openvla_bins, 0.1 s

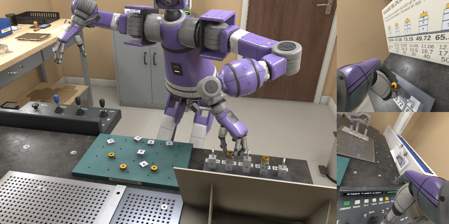R -403 -228 1294, 1 88 48, -73 34 -59, 96, tips 15 -12 123, 21 106 124, 4 106 125, -13 107 122. L 201 130 1001, 1 88 48, -78 -30 55, 16, tips 15 -29 125, 24 -59 126, 6 -61 126, -10 -40 66. Camera 695, -1 -87 -48

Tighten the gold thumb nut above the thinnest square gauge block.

128 128 128 128 128 128 255 128 128 128 128 128 128 128 128 128 128 128 128 128 128 128 129 163 147 1 128 124 126 128 130 127 128 130 127 128 128 127
